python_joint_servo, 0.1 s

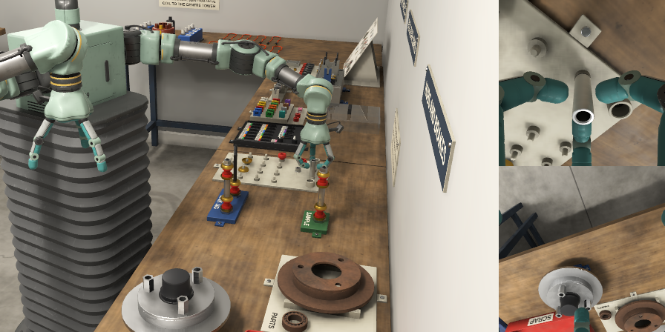R joints 110 70 -84 116 -126 138 120, 383 -368 284, 0 0 -100, 55 84 0, 142, tips 0 -82 147, 71 41 147, -71 41 147. L joints 86 36 -104 49 -108 90 -18, 627 378 39, 0 0 -100, 100 -7 0, 27, tips 0 22 133, 19 -11 133, -18 -11 133. Torso joints 404. Base. Camera 1246 -1190 776, -43 81 -40, 87 49 3
right.servo_j([1.916, 1.215, -1.472, 2.027, -2.193, 2.414, 2.093])
right.gripper.move(0.142)
right.move_thumb(0.000, -0.082, 0.147)
right.move_index(0.071, 0.041, 0.147)
right.move_middle(-0.071, 0.041, 0.147)
left.servo_j([1.507, 0.629, -1.822, 0.861, -1.880, 1.563, -0.307])
left.gripper.move(0.027)
left.move_thumb(0.000, 0.022, 0.133)
left.move_index(0.019, -0.011, 0.133)
left.move_middle(-0.018, -0.011, 0.133)
torso.move(0.404)
base.move(0.000, 0.000, 0.000)

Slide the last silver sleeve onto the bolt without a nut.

left.servo_j([1.503, 0.628, -1.820, 0.859, -1.880, 1.558, -0.306])
left.gripper.move(0.024)
left.move_thumb(0.000, 0.020, 0.133)
left.move_index(0.018, -0.011, 0.133)
left.move_middle(-0.017, -0.011, 0.133)
